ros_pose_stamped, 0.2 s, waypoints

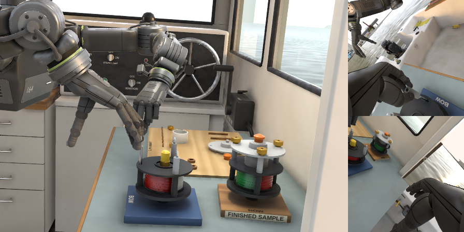R 423 -440 269, 0 1 -100, 94 34 0, 81, tips 13 -10 103, 18 89 104, 3 90 105, -11 90 102, -24 88 86. L 424 -105 202, -1 -4 -100, 31 95 -4, 6, tips 12 -29 105, 20 -49 105, 5 -47 106, -8 -36 48, -18 -35 44. Base. Camera 596 -1068 467, -10 97 -23, 99 12 7
right_pose: {position: {x: 0.4233, y: -0.4403, z: 0.2685}, orientation: {x: -0.575, y: -0.818, z: -0.002, w: 0.002}}
right_gripper: {position: 0.0806}
right_thumb: {thumb_x: 0.0125, thumb_y: -0.0104, thumb_z: 0.1033}
right_index: {index_x: 0.0177, index_y: 0.0890, index_z: 0.1043}
right_middle: {middle_x: 0.0033, middle_y: 0.0896, middle_z: 0.1053}
right_ring: {ring_x: -0.0105, ring_y: 0.0899, ring_z: 0.1022}
right_little: {little_x: -0.0237, little_y: 0.0878, little_z: 0.0858}
left_pose: {position: {x: 0.4244, y: -0.1052, z: 0.2018}, orientation: {x: -0.155, y: -0.988, z: 0.022, w: 0.001}}
left_gripper: {position: 0.0065}
left_thumb: {thumb_x: 0.0124, thumb_y: -0.0292, thumb_z: 0.1046}
left_index: {index_x: 0.0196, index_y: -0.0491, index_z: 0.1052}
left_middle: {middle_x: 0.0048, middle_y: -0.0473, middle_z: 0.1055}
left_ring: {ring_x: -0.0083, ring_y: -0.0357, ring_z: 0.0480}
left_little: {little_x: -0.0178, little_y: -0.0348, little_z: 0.0435}
base: {forward: 0.0000, left: 0.0000, turn_left: 0.000}

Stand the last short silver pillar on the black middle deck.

right_pose: {position: {x: 0.4234, y: -0.4401, z: 0.2686}, orientation: {x: -0.575, y: -0.818, z: -0.002, w: 0.002}}
left_pose: {position: {x: 0.4243, y: -0.1059, z: 0.1941}, orientation: {x: -0.094, y: -0.995, z: 0.021, w: 0.000}}
left_gripper: {position: 0.0000}
left_thumb: {thumb_x: 0.0121, thumb_y: -0.0373, thumb_z: 0.1023}
left_index: {index_x: 0.0189, index_y: -0.0455, index_z: 0.1041}
left_middle: {middle_x: 0.0047, middle_y: -0.0426, middle_z: 0.1036}
left_ring: {ring_x: -0.0084, ring_y: -0.0358, ring_z: 0.0480}
left_little: {little_x: -0.0175, little_y: -0.0348, little_z: 0.0434}
base: {forward: 0.0001, left: 0.0000, turn_left: 0.000}
